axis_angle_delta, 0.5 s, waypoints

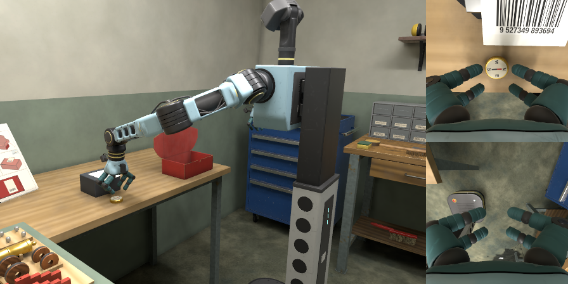R 384 -399 165, 0 0 -100, 0 -100 0, 28, tips 19 -22 109, 19 22 109, -19 22 109, -19 -22 109. L 497 469 39, 9 0 -100, -1 -100 0, 40, tips 19 28 112, 19 -28 112, -19 -28 113, -19 28 113. Base. Camera -490 1178 508, 58 -78 -22, -80 -60 2

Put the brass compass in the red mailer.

right position: 0.0 0.0 0.0; rotation: 0.98 -0.21 0.03 0.1; gripper: 2.8; thumb: 0.0 0.1 0.0; index: 0.0 0.0 0.0; middle: 0.0 0.0 0.0; ring: 0.0 0.0 0.0
left position: -0.1 0.2 -4.6; rotation: -0.37 0.90 0.22 0.2; gripper: 4.0; thumb: 0.0 0.0 0.0; index: 0.0 0.0 0.0; middle: 0.0 0.0 0.0; ring: 0.0 0.1 0.0
base: 0.0 0.0 0.0
